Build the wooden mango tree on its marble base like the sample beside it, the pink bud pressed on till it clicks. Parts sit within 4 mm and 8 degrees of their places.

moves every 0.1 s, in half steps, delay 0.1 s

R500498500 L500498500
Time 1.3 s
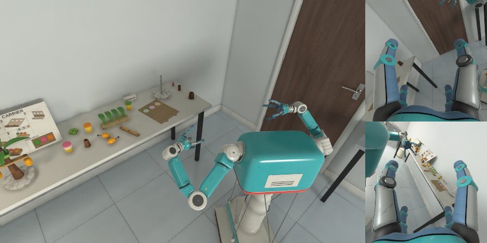C539 R647715549401507491492516598126t500427623i572500623m500572623r428500623e747763535 L518733500565513575576479438126t500573623i573500623m500427623r427500623e521758407

R500496500 L500496500
R501488498e503490499 L501490498e500512513
R501480498e503480497 L501480498e499518521
R501472498e504470495 L499472497e498508523
R501466498e502464494 L498466499e499496521
R501458498e502458494 L500458500e497488520
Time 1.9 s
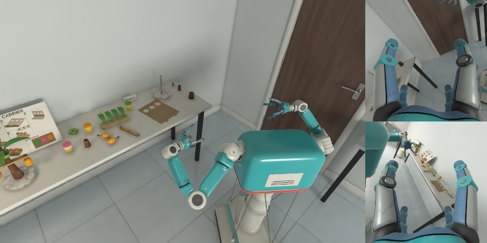C539 R647710548401507491492516598126t500427623i572500623m500572623r428500623e747756534 L518728500565513575576479438126t500573623i573500623m500427623r427500623e520760412

R498452499e501454498 L500452500e495484520
R500446500e501448503 L501446498e493480521
R500450500e501454498 L501450498e494476517
R501456498e501458496 L500454500e497474514
R501458498e501458496 L500458500e498474512
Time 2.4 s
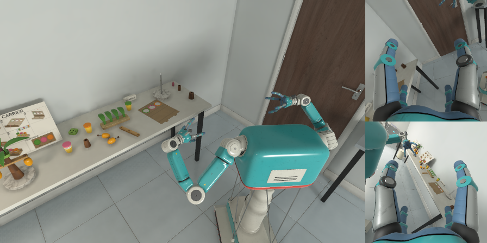C539 R647697548401507491492516598126t500427623i572500623m500572623r428500623e747743534 L518715500565513575576479438126t500573623i573500623m500427623r427500623e519754417

R500460500e501460496 L500460500e500474511
R500460500e499460496 L500460500e501472509
R500456500e499458497 L501456498e500470511
R500458500e499460496 L501458498e500470511
R501456498e499458496 L500458500e501468509
